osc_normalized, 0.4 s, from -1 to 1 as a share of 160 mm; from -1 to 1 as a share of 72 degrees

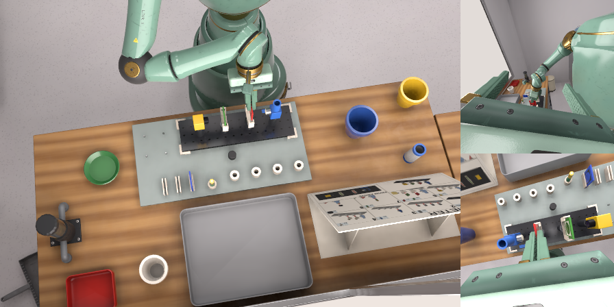R 403 -207 186, 37 -16 -92, -41 -91 0, 3. L 381 103 523, -26 -96 -7, -87 26 -42, 110. Base. Camera 794 -536 1367, -25 17 -96, 54 84 1

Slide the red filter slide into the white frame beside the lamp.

[-0.002, -0.002, -0.078, 0.001, 0.007, 0.000, 1.00, 0.000, 0.000, 0.000, 0.000, 0.000, 0.000, -1.00, 0.000, 0.000, 0.000]
